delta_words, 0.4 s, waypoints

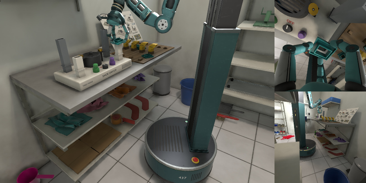R -123 227 986, -4 99 12, 58 -8 81, 58, tips 0 -32 151, 35 20 152, -34 20 152. Base. Camera 1199, -1 50 86, 100 2 0

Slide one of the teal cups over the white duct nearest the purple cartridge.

R down 7 near 1 tipleft 1 close 15t500504499i485495496m514494496
